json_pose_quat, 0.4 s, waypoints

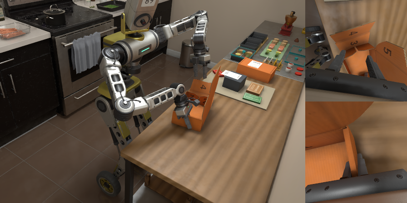R 480 -101 869, 44 7 -90, 18 -98 1, 9. L 386 170 1014, 25 -8 -96, 92 -30 27, 56. Base. Camera 844 -1086 1684, -43 71 -56, 83 56 7
{"right": {"position": [0.480, -0.101, 0.869], "rotation": [0.016, -0.969, -0.091, -0.228], "gripper": 0.009}, "left": {"position": [0.386, 0.170, 1.014], "rotation": [0.108, 0.801, 0.583, 0.080], "gripper": 0.056}, "base": [0.000, 0.000, 0.000]}

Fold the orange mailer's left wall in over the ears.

{"right": {"position": [0.482, -0.102, 0.864], "rotation": [0.014, -0.967, -0.088, -0.239], "gripper": 0.000}, "left": {"position": [0.373, 0.236, 1.010], "rotation": [0.211, 0.901, 0.341, 0.163]}}
